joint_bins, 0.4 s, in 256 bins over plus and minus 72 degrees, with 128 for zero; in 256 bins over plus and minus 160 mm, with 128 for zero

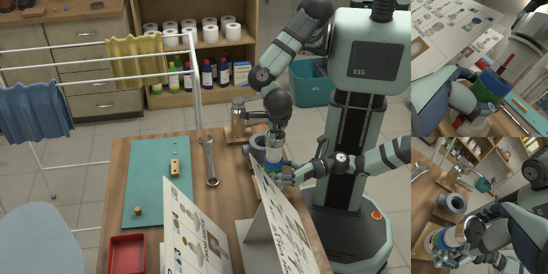R joints 133 -8 -29 89 -70 -77 -138, 405 -250 223, 0 0 -100, -100 -1 0, 62, tips 12 1 105, 20 77 105, 5 76 105, -8 34 56. L joints 66 -3 49 81 -48 26 -22, 408 -244 89, -12 -99 -8, -99 12 -2, 51, tips 15 -8 105, 20 -72 107, 7 -71 105, -9 -37 47. Torso joints 741. Base. Camera 1326 -134 950, -74 -26 -62, -29 95 -6

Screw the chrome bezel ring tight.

128 128 128 128 128 128 128 125 128 134 128 128 124 128 128 124 128 128 128 127 128 128 128 128 128 128 128 116 128 128 128 128 128 128 128 128 128 128 128 128 128 128 128 128
